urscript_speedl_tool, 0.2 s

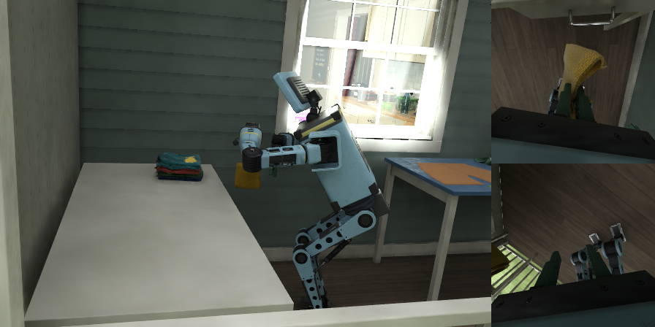R 216 733 2575, -13 91 -39, 49 40 77, 45. L 67 642 2344, -1 100 -4, 4 4 100, 9. Base. Camera 1514, 2 26 97, 100 -8 0

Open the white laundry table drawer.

speedl(in_tool([0.025, -0.071, 0.053, 0.22, 0.20, 0.15]), a=5) # right
rq_move(150) # right
speedl(in_tool([0.000, -0.010, -0.007, 0.00, 0.00, -0.05]), a=5) # left
rq_move(244) # left
set_base([0.000, 0.000, 0.00])
